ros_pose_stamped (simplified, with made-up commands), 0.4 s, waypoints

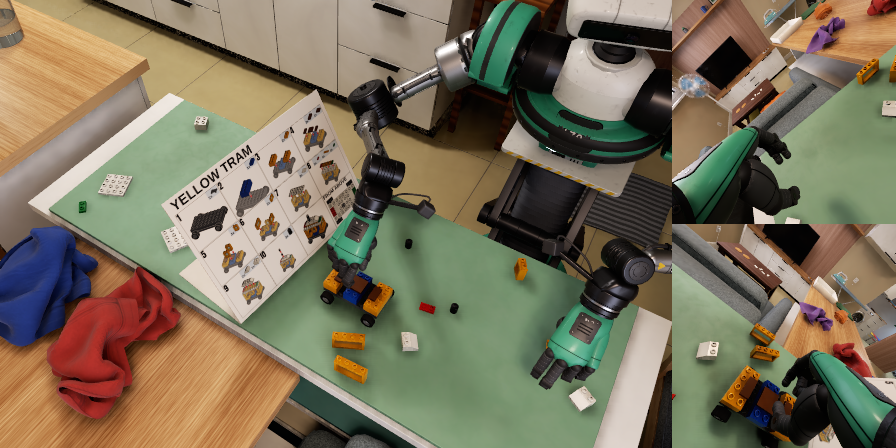R 579 -241 104, 0 0 -100, 100 1 0, 13, tips 18 29 115, 16 69 120, 7 44 75, -10 40 66, -21 39 60. L 579 138 145, 0 -1 -100, -100 6 0, 39, tips 15 -20 125, 24 -74 126, 6 -74 126, -10 -40 66, -21 -39 59. Base. Camera 1104 48 1017, -52 -34 -78, -54 84 0
right_pose: {position: {x: 0.5790, y: -0.2407, z: 0.1040}, orientation: {x: 0.704, y: 0.710, z: -0.001, w: 0.002}}
right_gripper: {position: 0.0129}
right_thumb: {thumb_x: 0.0175, thumb_y: 0.0286, thumb_z: 0.1149}
right_index: {index_x: 0.0157, index_y: 0.0692, index_z: 0.1198}
right_middle: {middle_x: 0.0065, middle_y: 0.0439, middle_z: 0.0747}
right_ring: {ring_x: -0.0095, ring_y: 0.0398, ring_z: 0.0664}
right_little: {little_x: -0.0213, little_y: 0.0392, little_z: 0.0597}
left_pose: {position: {x: 0.5785, y: 0.1383, z: 0.1454}, orientation: {x: 0.686, y: -0.728, z: 0.004, w: 0.002}}
left_gripper: {position: 0.0394}
left_thumb: {thumb_x: 0.0150, thumb_y: -0.0195, thumb_z: 0.1247}
left_index: {index_x: 0.0240, index_y: -0.0738, index_z: 0.1256}
left_middle: {middle_x: 0.0061, middle_y: -0.0739, middle_z: 0.1255}
left_ring: {ring_x: -0.0097, ring_y: -0.0402, ring_z: 0.0658}
left_little: {little_x: -0.0214, little_y: -0.0394, little_z: 0.0595}
base: {forward: 0.0000, left: 0.0000, turn_left: 0.000}

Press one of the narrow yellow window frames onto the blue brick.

right_pose: {position: {x: 0.5791, y: -0.2415, z: 0.1037}, orientation: {x: 0.704, y: 0.710, z: -0.003, w: -0.002}}
right_gripper: {position: 0.0710}
right_thumb: {thumb_x: 0.0154, thumb_y: -0.0116, thumb_z: 0.1235}
right_index: {index_x: 0.0148, index_y: 0.1058, index_z: 0.1234}
right_middle: {middle_x: 0.0063, middle_y: 0.0439, middle_z: 0.0739}
right_ring: {ring_x: -0.0096, ring_y: 0.0398, ring_z: 0.0660}
right_little: {little_x: -0.0212, little_y: 0.0392, little_z: 0.0594}
left_pose: {position: {x: 0.5785, y: 0.1374, z: 0.1451}, orientation: {x: 0.686, y: -0.728, z: 0.004, w: 0.001}}
left_gripper: {position: 0.0391}
left_thumb: {thumb_x: 0.0150, thumb_y: -0.0202, thumb_z: 0.1239}
left_index: {index_x: 0.0242, index_y: -0.0742, index_z: 0.1251}
left_middle: {middle_x: 0.0061, middle_y: -0.0739, middle_z: 0.1248}
left_ring: {ring_x: -0.0098, ring_y: -0.0407, ring_z: 0.0650}
left_little: {little_x: -0.0213, little_y: -0.0394, little_z: 0.0596}
base: {forward: -0.0001, left: -0.0003, turn_left: 0.000}
